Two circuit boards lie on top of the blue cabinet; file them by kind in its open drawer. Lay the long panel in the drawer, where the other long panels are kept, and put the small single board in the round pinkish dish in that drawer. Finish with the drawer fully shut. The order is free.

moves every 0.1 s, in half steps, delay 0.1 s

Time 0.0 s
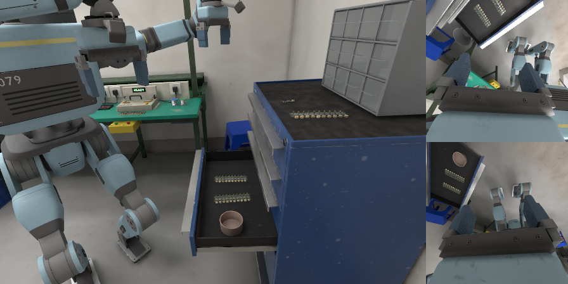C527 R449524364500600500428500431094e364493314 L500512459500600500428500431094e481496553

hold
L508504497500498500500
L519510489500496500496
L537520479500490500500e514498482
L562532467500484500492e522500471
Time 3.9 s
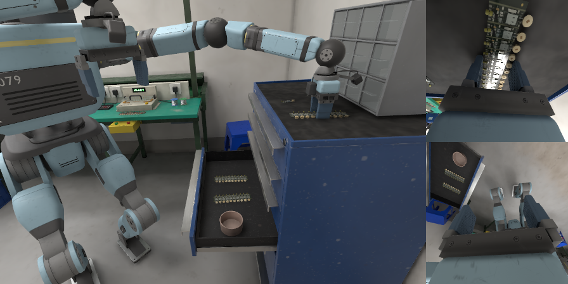C527 R449524364500600500428500431094e364493314 L581566419500600500491500400051e503503479

hold
L498486500
L494468501
L480444505e496460531
L459434512e494446557
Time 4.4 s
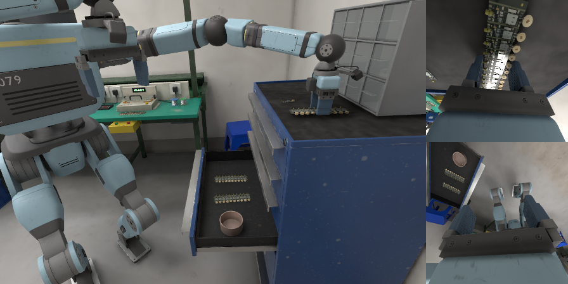C527 R449524364500600500428500431094e364493314 L578557419500600500491500400051e503498482

L429446526e493452594
L400468536e489474623
L385480543498498502500e486492627
L377484546
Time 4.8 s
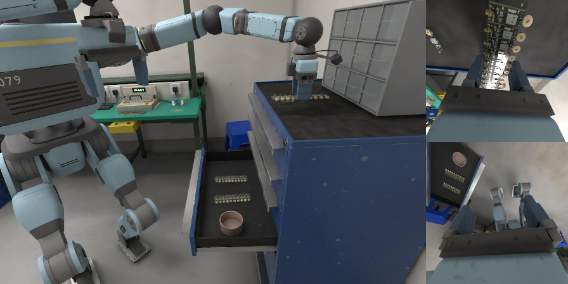C527 R449524365500600500428500431094e364493314 L559550426501600500492500400051e500491506

L375488546
L375494546
L379508547500498502500e472522589
L384524551e469524583
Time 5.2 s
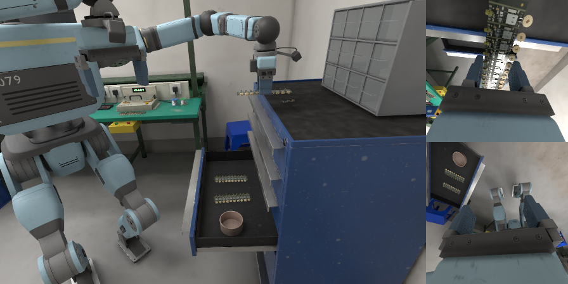C527 R449524365500600500428500431094e364493314 L532549436501600499492499400051e494495529

L392548554502498502500
L404570552502496502500
L426594549500496502500
L448610546
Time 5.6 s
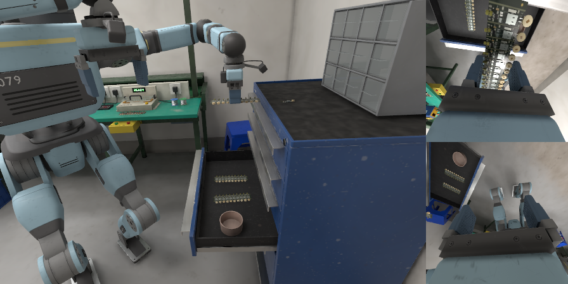C527 R449524365500600500428500431094e364493314 L511567448500600500495500400051e488503544

L469622541500498502500
L485626534500496500500
L494626531500496500500
L500628530
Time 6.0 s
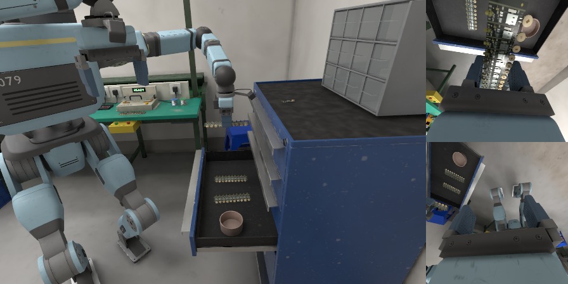C527 R449524365500600500428500431094e364493314 L507595456500600500497500400051e487510547

L502626530500498500500
L502626530
L502626528500498500500e524514458
L502626528500496500500e527514450
